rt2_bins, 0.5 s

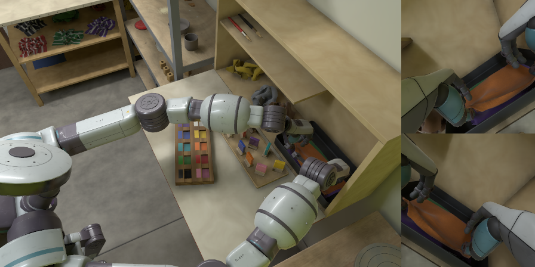R 1080 -293 62, 13 0 -99, 99 3 13, 22, tips 21 36 153, 30 79 154, 6 80 154. L 1080 -104 60, 13 0 -99, -99 3 -13, 22, tips 21 -37 153, 30 -79 155, 6 -79 155. Base. Camera 418 -595 1088, 26 55 -80, 90 -43 0

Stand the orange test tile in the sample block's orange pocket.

0 118 127 162 128 117 128 175 128 125 128 128 132 128 128 131 128 118 128 162 127 117 128 180 128 132 128 128 123 128 128 123 128 128 128 128
